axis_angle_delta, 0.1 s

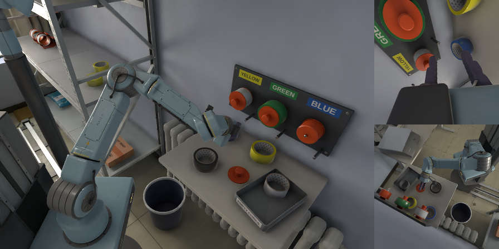R 601 260 191, 63 61 -47, -35 -32 -88, 44. Base. Camera 419 -417 746, -1 77 -63, 100 2 1

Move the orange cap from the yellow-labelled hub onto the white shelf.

position: -1.6 3.0 1.0; rotation: 0.72 -0.70 0.00 9.2
base: 0.0 0.0 0.0
